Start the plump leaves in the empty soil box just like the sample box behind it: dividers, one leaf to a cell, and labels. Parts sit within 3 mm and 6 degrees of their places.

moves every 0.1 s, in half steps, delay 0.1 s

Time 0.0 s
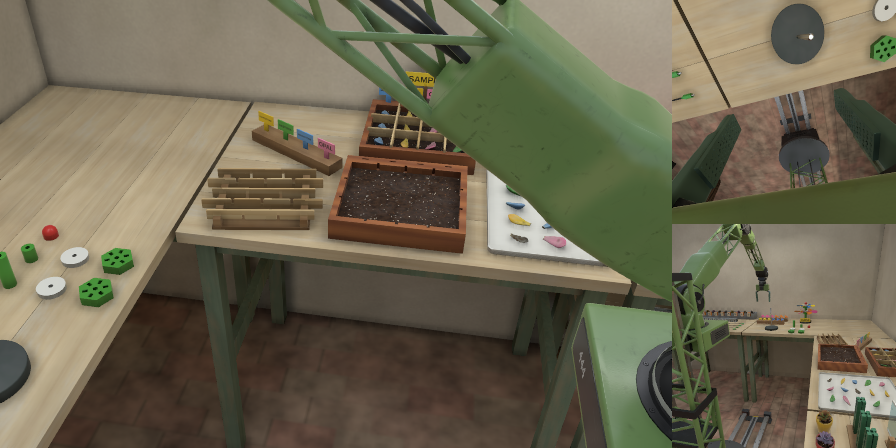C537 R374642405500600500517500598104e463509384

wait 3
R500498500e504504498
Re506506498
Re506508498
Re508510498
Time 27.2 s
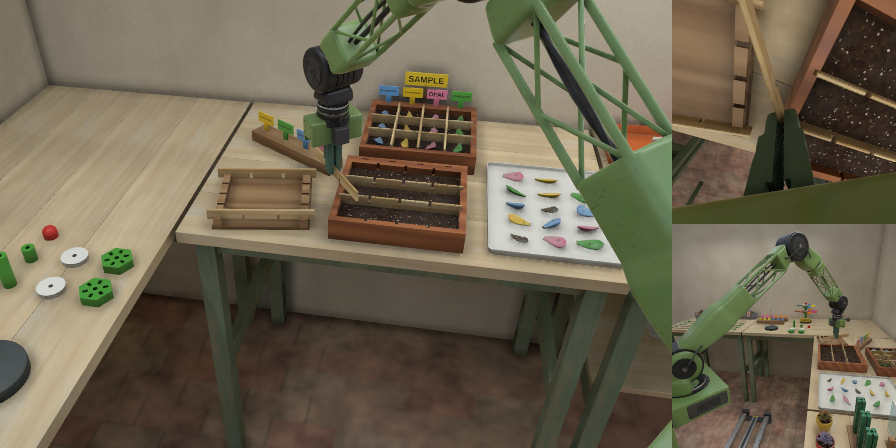C537 R501692540500600500592500539004e552556466

R562500495500554500500
R562500495498552500500
R556504495498548500500
R540518496500534500500
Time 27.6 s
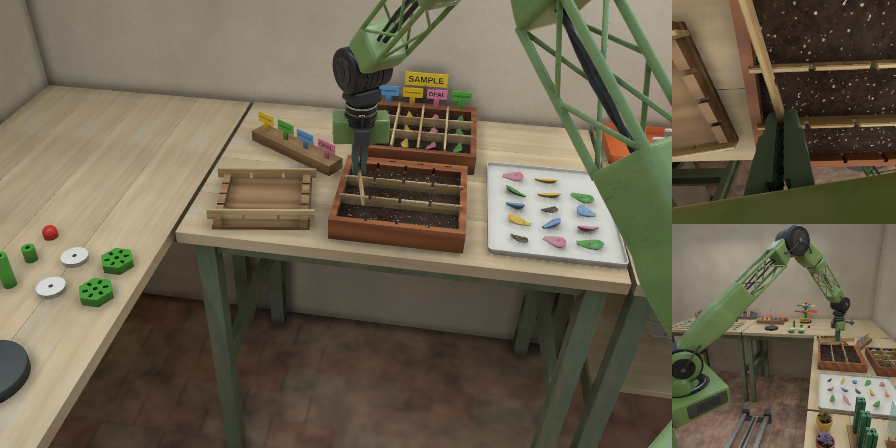C537 R515692539500600500600500500004e560551466

R522532497500518498500
R506526500
R502508500500502500500
hold
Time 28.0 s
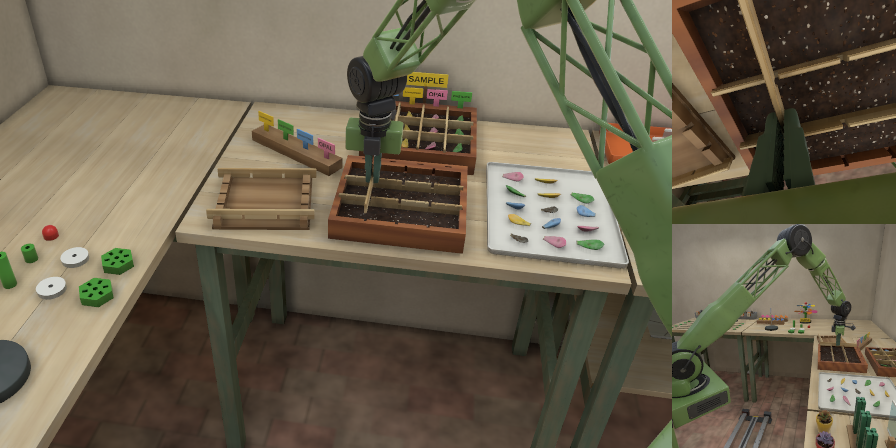C537 R520697538500600500599500483004e562552468

hold
R500512500
R500522500
R500528500
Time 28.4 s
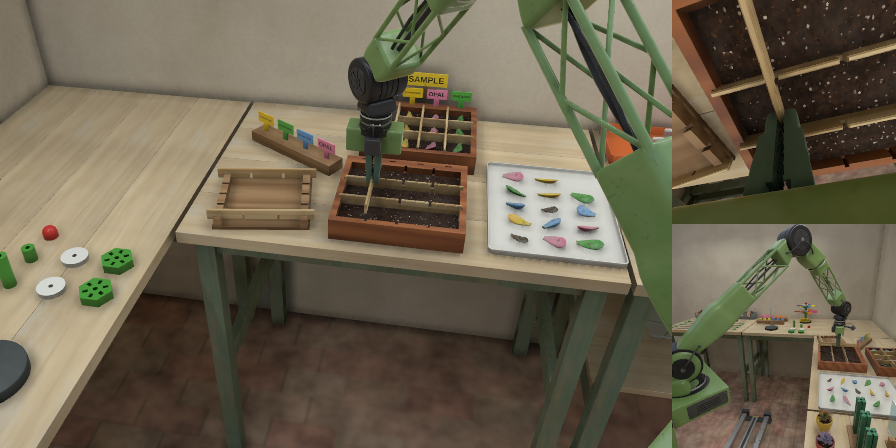C537 R521697538500600500599500483004e562552468

R500526500
R500522500
R500520500
R500512500
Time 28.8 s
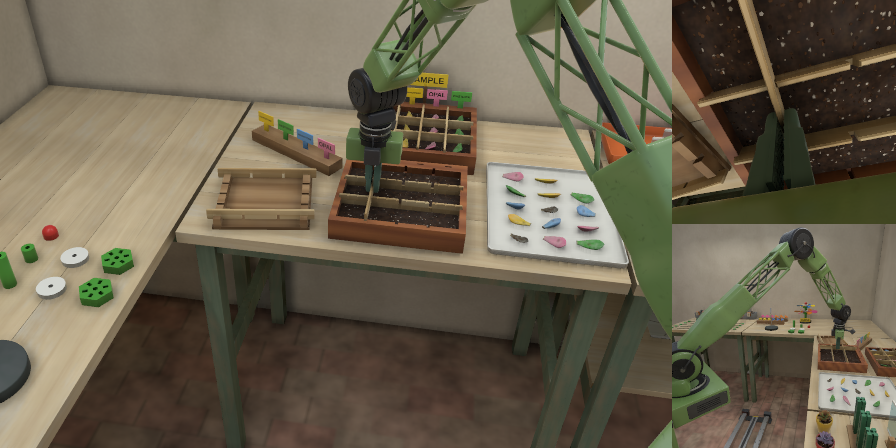C537 R521703538500600500599500483005e561555471

R500508500
R500504500
hold
hold
R500502500500500500518
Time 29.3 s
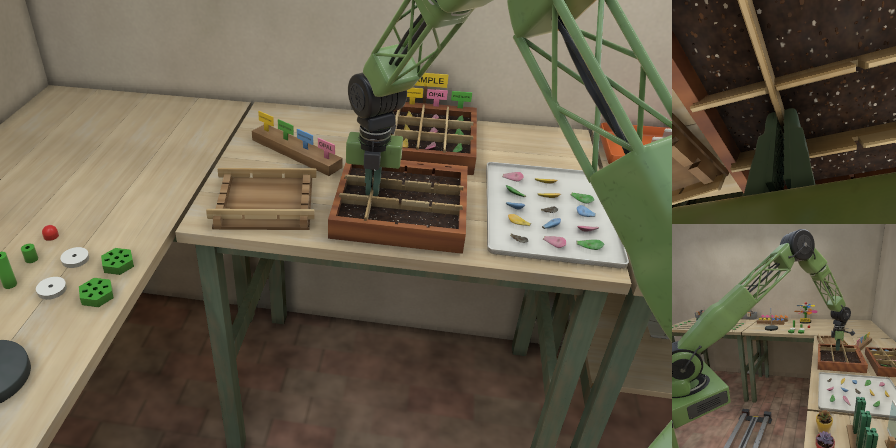C537 R521705538500600500599500483004e560556471

hold
hold
hold
hold
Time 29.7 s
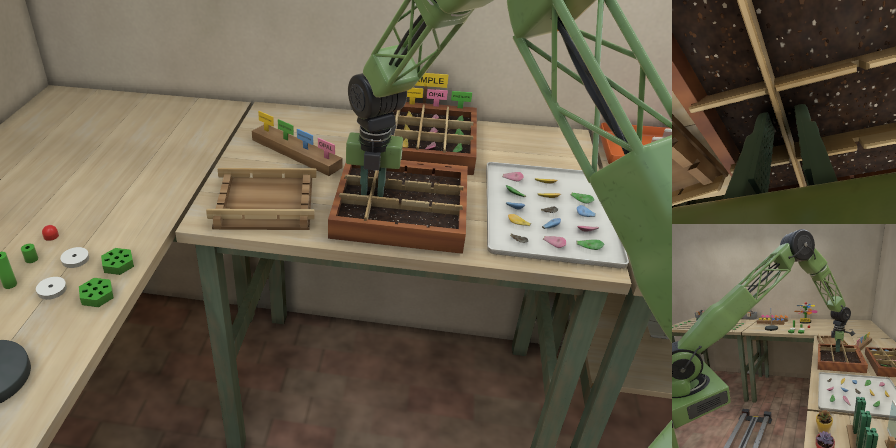C537 R521705538500600500599500483024e560556471

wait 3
R500480500
R496458500500504500500
R478440495500516500500
R457440488500528500500
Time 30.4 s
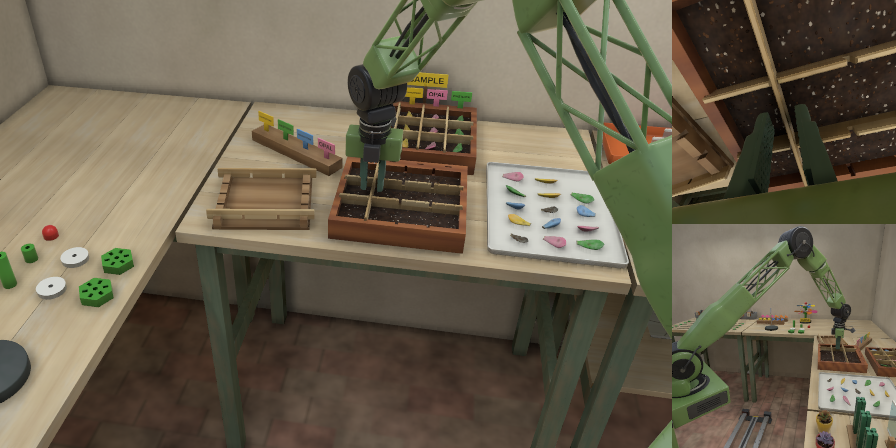C537 R520699538500600500598500480024e561554470

R437462483500540500500
R427484482500550500500
R423502480500554500500
R421500480500554500500
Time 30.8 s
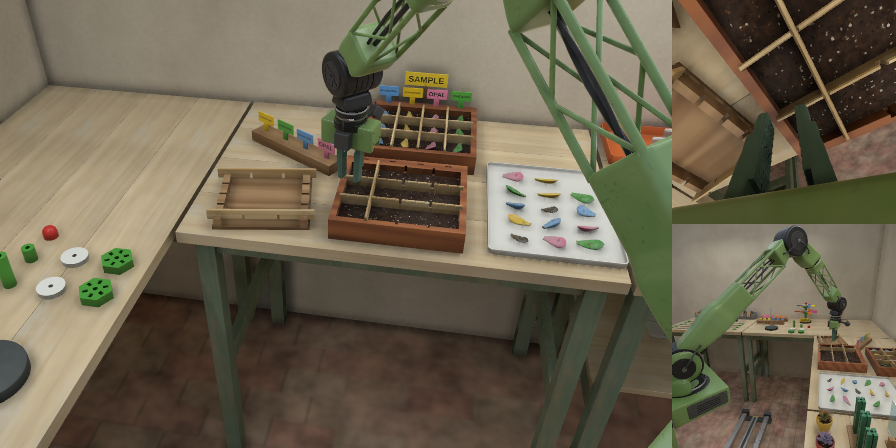C537 R504692534500600500584500446024e553552463

R421500478500552500500
R421502480500552500500
R423502480500554500500
R423500480500554500500
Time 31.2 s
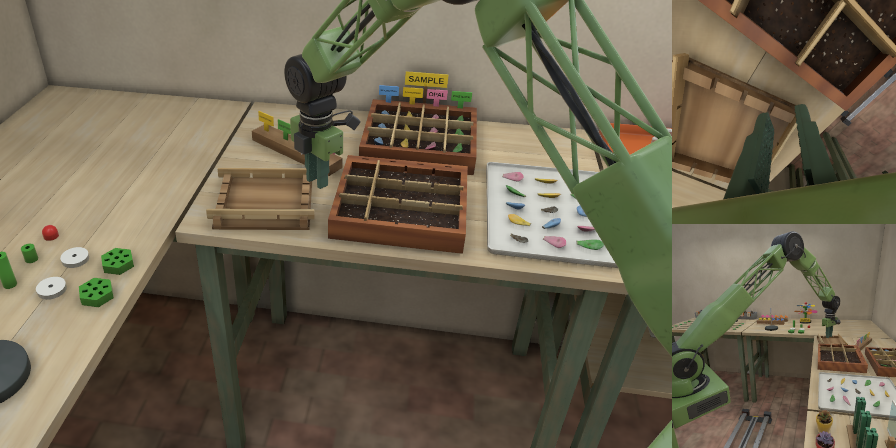C537 R489692530500600500561500421024e546555461

R423500480500554500500
R421500478500554502500
R423502480500552502500
R429500482500548500500
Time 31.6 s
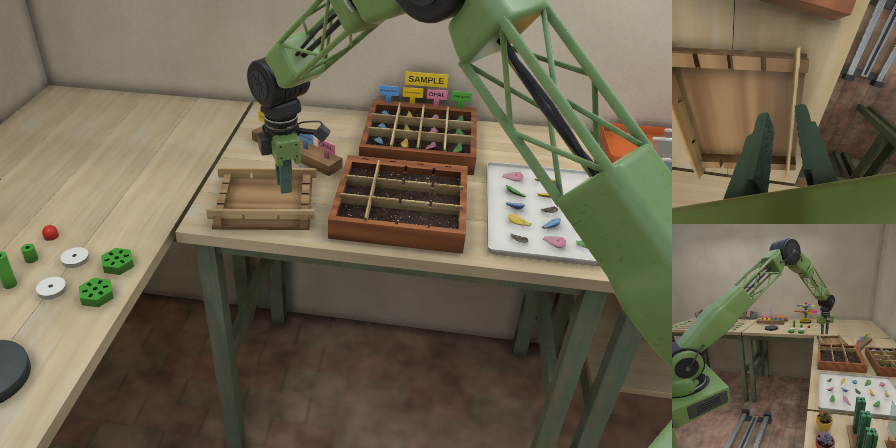C537 R473692525500600500525500403024e536560457

R445500487500538500500
R462500490500526500500
R482500495
hold
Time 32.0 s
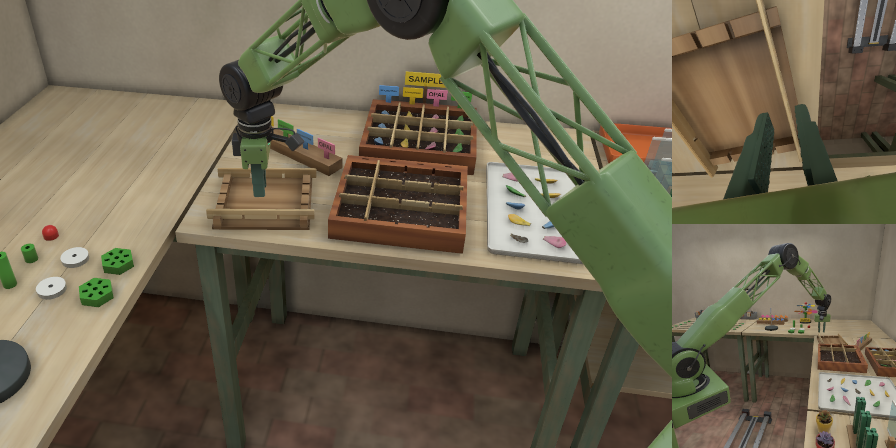C537 R462692523500600500501500400024e529564455

hold
hold
R500524500
R502548502500502500500
R500562502
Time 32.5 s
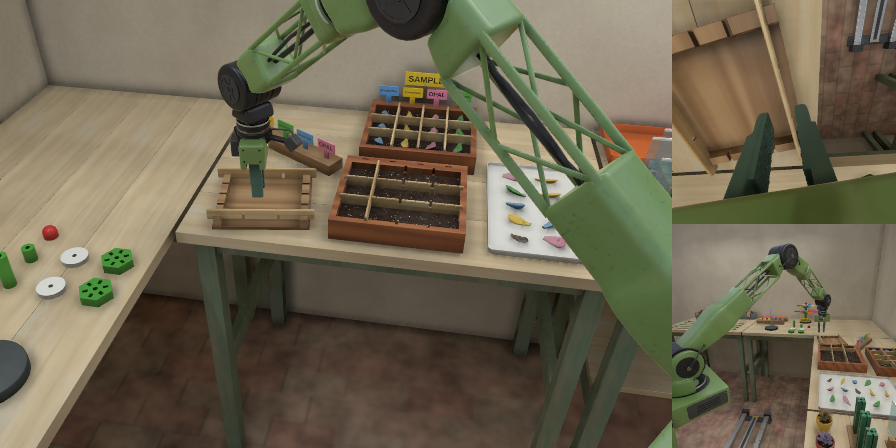C537 R462694522500600500501500400024e529565455

R500556500
R500544500
R500532500
R500520500
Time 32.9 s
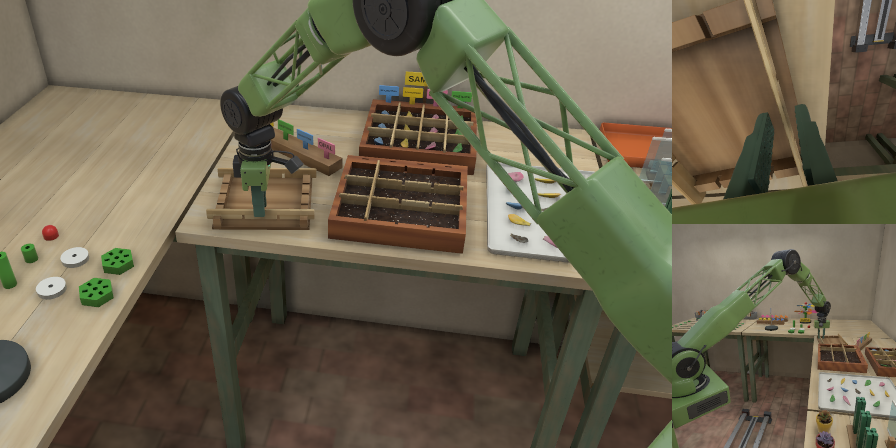C537 R462706523500600500500500400024e526571458

R500514500
hold
hold
R500498500502500500476
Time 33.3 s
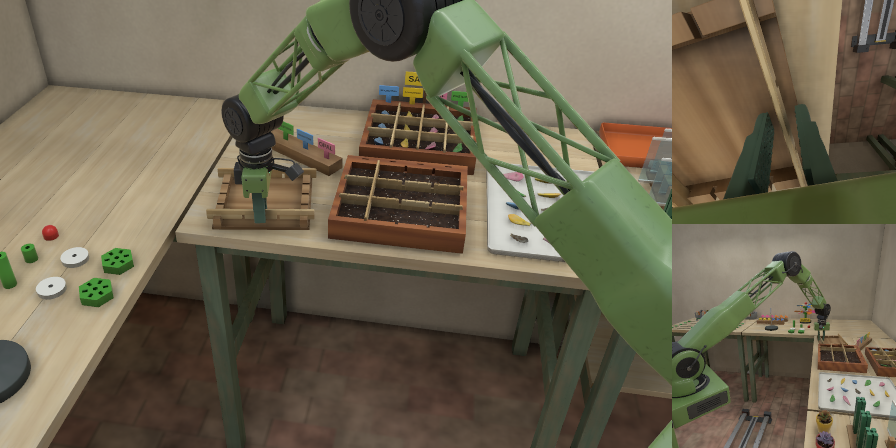C537 R462709523500600500500500400024e525573459

hold
hold
hold
hold
